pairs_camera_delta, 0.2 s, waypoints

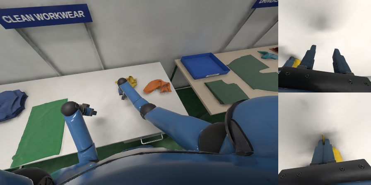R -133 33 936, -3 48 88, -98 17 -12, 5. L -344 145 704, 1 28 96, -99 -14 5, 46. Base. Head -12 55. Camera 1622, 0 -57 -82

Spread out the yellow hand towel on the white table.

R: position x=+9 y=-1 z=-23 rotation rx=+0.2 ry=+0.1 rz=-0.4 grip=-5 | L: position x=+0 y=+0 z=+1 rotation rx=+0.2 ry=+0.2 rz=+0.3 | base forward=+0 left=+0 turn_left=+0.0
